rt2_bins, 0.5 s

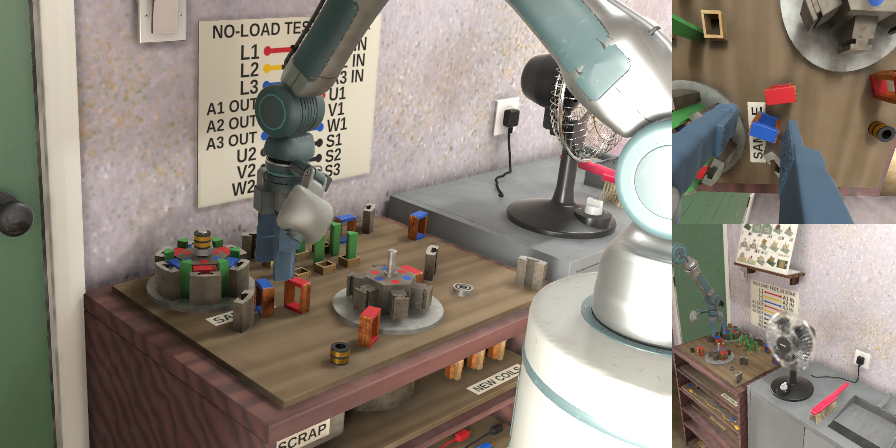R 586 0 89, 1 0 -100, -91 41 -1, 50. Camera -204 929 604, 56 -75 -34, -79 -61 6

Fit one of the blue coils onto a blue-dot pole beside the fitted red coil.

0 128 127 126 128 128 126 113
